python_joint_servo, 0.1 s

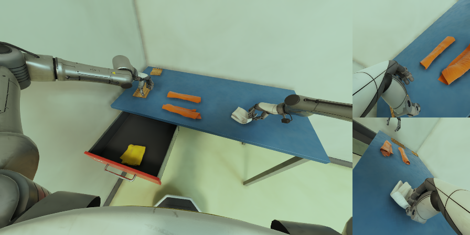R joints 62 78 -85 92 125 -23 -44, 652 -422 166, 8 8 -99, 71 69 12, 0, tips 18 45 132, 25 60 135, 7 62 134, -11 58 132. L joints 83 65 -101 100 63 -33 50, 731 263 261, -2 1 -100, -93 37 2, 59, tips 12 -13 134, 25 -89 136, 6 -89 135, -12 -89 131. Torso joints 793. Base. Head 6 50. Camera 133 7 739, 64 7 -77, 11 -99 0
right.servo_j([1.080, 1.361, -1.490, 1.602, 2.173, -0.401, -0.770])
right.gripper.move(0.000)
right.move_thumb(0.018, 0.045, 0.132)
right.move_index(0.025, 0.060, 0.135)
right.move_middle(0.007, 0.062, 0.134)
right.move_ring(-0.011, 0.058, 0.132)
left.servo_j([1.456, 1.135, -1.755, 1.754, 1.105, -0.581, 0.869])
left.gripper.move(0.059)
left.move_thumb(0.012, -0.013, 0.134)
left.move_index(0.025, -0.089, 0.136)
left.move_middle(0.006, -0.089, 0.135)
left.move_ring(-0.012, -0.089, 0.131)
torso.move(0.793)
base.move(0.000, 0.000, 0.000)
head.move(0.106, 0.874)

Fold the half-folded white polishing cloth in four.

right.servo_j([1.067, 1.380, -1.453, 1.617, 2.194, -0.401, -0.789])
right.gripper.move(0.001)
right.move_thumb(0.018, 0.055, 0.128)
right.move_index(0.024, 0.053, 0.131)
right.move_middle(0.007, 0.059, 0.133)
left.gripper.move(0.060)
left.move_ring(-0.012, -0.090, 0.131)
head.move(0.107, 0.874)
